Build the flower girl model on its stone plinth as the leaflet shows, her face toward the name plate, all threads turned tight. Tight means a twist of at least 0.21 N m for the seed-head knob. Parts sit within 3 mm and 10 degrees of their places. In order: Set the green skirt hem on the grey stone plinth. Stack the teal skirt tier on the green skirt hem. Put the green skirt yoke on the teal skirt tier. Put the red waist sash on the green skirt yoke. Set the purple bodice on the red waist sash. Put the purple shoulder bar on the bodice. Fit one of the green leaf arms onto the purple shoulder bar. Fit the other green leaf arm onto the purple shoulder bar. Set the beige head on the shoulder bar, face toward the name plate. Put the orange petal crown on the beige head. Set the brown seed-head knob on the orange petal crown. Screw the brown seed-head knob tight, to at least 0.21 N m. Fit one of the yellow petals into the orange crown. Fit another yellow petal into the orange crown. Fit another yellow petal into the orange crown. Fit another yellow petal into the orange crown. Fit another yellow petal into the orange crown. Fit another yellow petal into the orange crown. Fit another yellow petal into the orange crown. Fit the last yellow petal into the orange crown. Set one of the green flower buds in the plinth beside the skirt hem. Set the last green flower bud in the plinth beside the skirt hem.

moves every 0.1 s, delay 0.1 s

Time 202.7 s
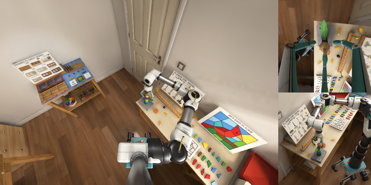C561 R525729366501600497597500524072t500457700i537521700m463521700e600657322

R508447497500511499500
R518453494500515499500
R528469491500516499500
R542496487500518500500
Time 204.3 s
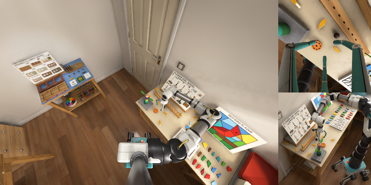C561 R566767346500600499581499442072t500457700i537521700m463522700e631669291

R468530486501514500500
R471516490501510500500
R478508493500507500500
R488502496
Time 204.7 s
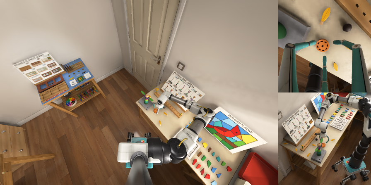C561 R557778341500600499571500430072t500457700i537521700m463522700e627676295

R494500498
hold
hold
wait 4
R500511499501500500500
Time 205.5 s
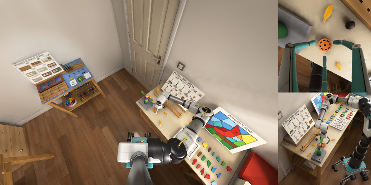C561 R555779341500600499570500428072t500457700i537521700m463522700e626677297

R501521499
R501524498
R500518499
R499510499
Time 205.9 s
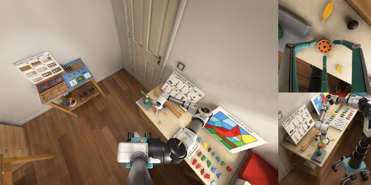C561 R555785341500600500569500428072t500457700i537521700m463522700e625679297

hold
hold
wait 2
Rt500503500i498498500m502498500
Rt500508500i493495500m507495500
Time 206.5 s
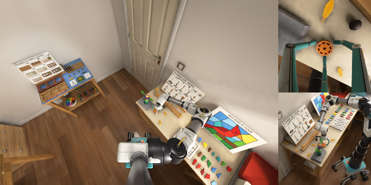C561 R555787341500600500570500428072t500457700i536521700m463521700e625681297

Rt500502499i497498499m503498499
Rt500507499i491495498m509495498
Rt500511498i486492497m514492497
Rt500512498i486492497m514492497
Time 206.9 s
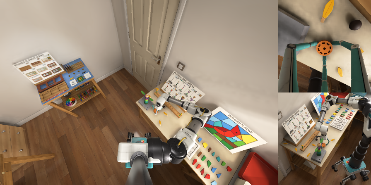C561 R555787341500600500570500428057t500465699i530517699m470517699e625681297

Ri487493497
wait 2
R499491500
R500481502
R502463513
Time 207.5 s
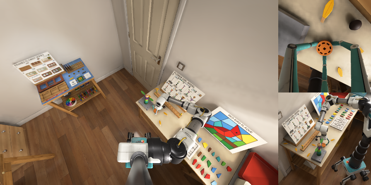C561 R555787341500600500570500428055t500466699i529517699m471517699e625681297

R503449524500499500500
R502440535500498500500
R500438539500497500500e495475513
R496437539e491474517
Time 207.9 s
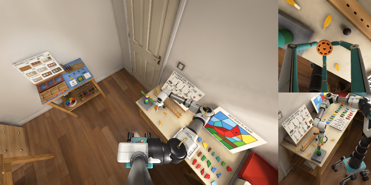C561 R557771348499600500570501429055t500466699i529517699m471517699e626675298

R492436537500498499500
R486435533500498499500
R480435529
R473435524500498500500
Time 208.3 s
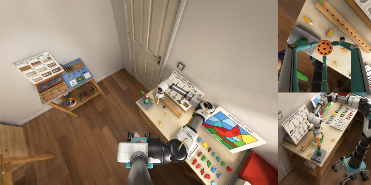C561 R555749362500600500572500431055t500466699i529517699m471517699e621665304

R467436518500498500500
R460438511500498500500
R454443503500498500500
R451453495501498500500
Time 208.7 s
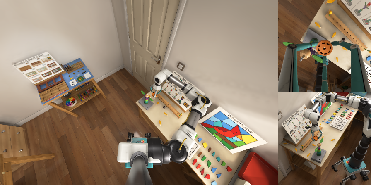C561 R544727369499600500574500432055t500466699i529517699m471517699e612657313

R452465489500498499500e473482518
R462482488500498499500
R475496491500498500500
R487506494
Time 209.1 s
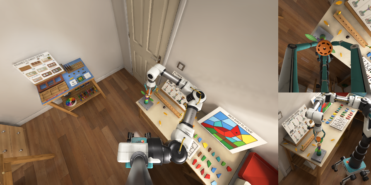C561 R528713367500600500575500434055t500466699i529517699m471517699e603650320

R495508497
R498506498
hold
hold
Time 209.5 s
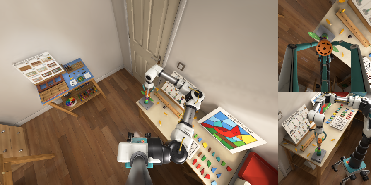C561 R525716366500600500576500435055t500466699i529517699m471517699e601652321

hold
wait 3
R499503499500501500500
R498506498
R498509498500501499500
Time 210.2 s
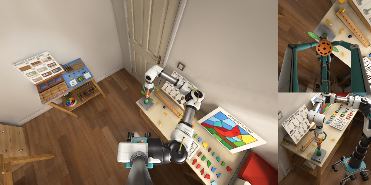C561 R525716366500600500576500435055t500466699i529517699m471517699e601652321

R498510499i487493497m513494497
R498512499
R499512499
R499508499
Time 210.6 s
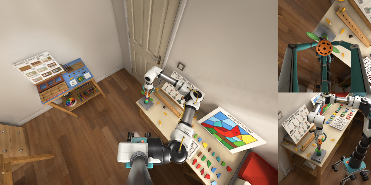C561 R525720366500600500575500434055t500466699i529517699m471517699e601654321

hold
hold
hold
R499503498500497500500
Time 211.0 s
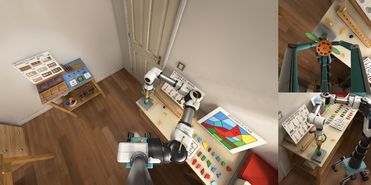C561 R525723366500600500575500434055t500466698i529517699m471517699e601655321

R499506498500495500500
R499507499500494500500
R499504499500495500500
R499502499
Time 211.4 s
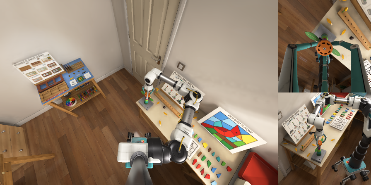C561 R525725366500600500579500439055t500466698i529517699m471517699e601656321

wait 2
Rt500507499i489495498m510494498
Rt500502500i496498500m503498500
Rt500499500i501500500m499500500
Rt500499500i501500500m499501500
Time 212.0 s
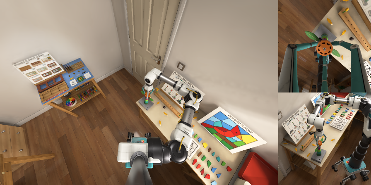C561 R525725366500600500580500440058t500464699i531518699m470518699e601656321

Rt500498500i501501500m499501500
Rt500498500i502501500m498501500
Rt500495500i505503500m495503500
Rt500495500i506503500m494503500
Rt500496500
Rt500498501
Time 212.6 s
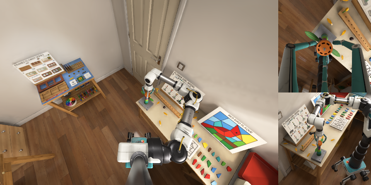C561 R525726366500600500580500440069t500459699i535520699m465521699e601656321

hold
Rm499500501
R499497499
R499487499
R500476499500501500500
R504468497500504500500
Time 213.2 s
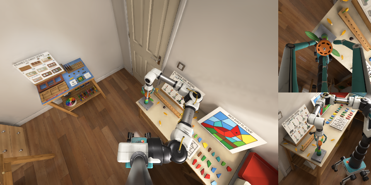C561 R525724366500600500580500440073t500457700i537521699m462521700e601656321

R512468496500508500500
R526481493500511500500
R539497490500513500500
R550519488500514500500
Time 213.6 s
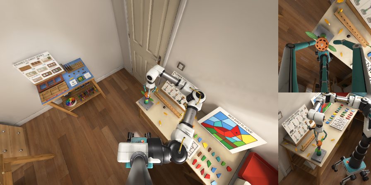C561 R530714365500600500575500434073t500457700i537521699m462521700e605652319

R555535487500515500500
R555546486500515500500e541519463
R553552486500514500500e538519462
R550554487499513500500
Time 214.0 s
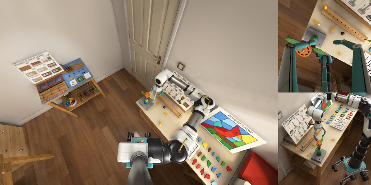C561 R548725361500600500562501421073t500457700i537521699m462521700e619656307

R547556488500513500500
R545558489500513500500
R544560489500513499500
R542561489500514499500
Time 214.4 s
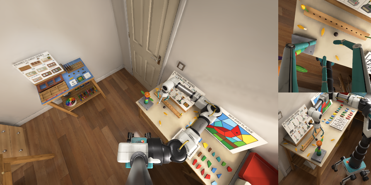C561 R565744357499600500548500412073t500457700i537521699m462521700e629663295

R539561490500514500500
R532555492501513500500e509514481
R523547493501511500500
R513532496501508499500
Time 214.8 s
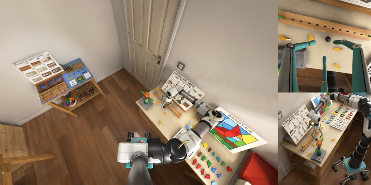C561 R580767354499600499533500405073t500457700i537521699m462521700e633670287

R505521497500506499500
hold
R499503499
hold
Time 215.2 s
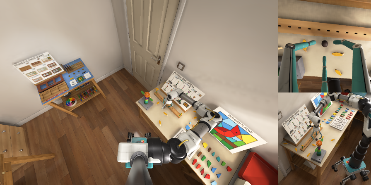C561 R583777353500600499525500403073t500457700i537521699m462521700e633673287

hold
hold
Rt500506500i495498501m505497500
Rt500511500i491495501m510495500
Rt500512500i490494501m511494500
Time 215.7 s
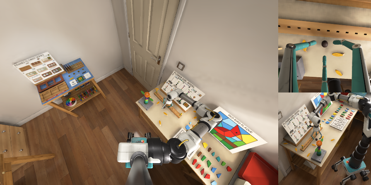C561 R583777353500600500524500403066t500461700i534520700m465520700e633673287

Rt500503499i497498499m504498499
Rt500507499i491495498m509495498
Rt500501500i499500500m501500500
Rt500504499i495497499m505497499
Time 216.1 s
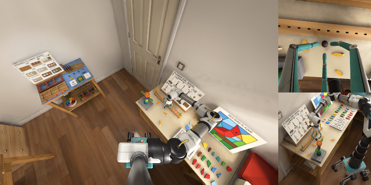C561 R583777353500600500524500403043t500472699i524514699m476514699e633673287

Rt500500501i501500501m499500501
Rt500503499i496497499m504497499
Rt500507499i491495498m509495498
Rt500499501i501501501m499501501
hold
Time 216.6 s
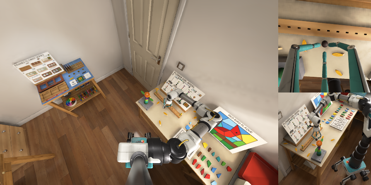C561 R583777353500600500524500403029t500477698i518510698m482510698e633673287

Rt500496501
Ri502501500m498501500
R500506499
R500519499
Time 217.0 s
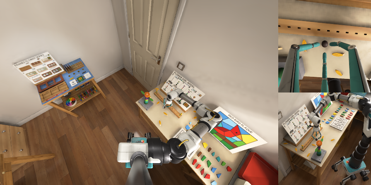C561 R583777353500600500524500403042t500473700i524514700m476514700e633673287

R500527498501501500500
R499524498
R499515499
hold
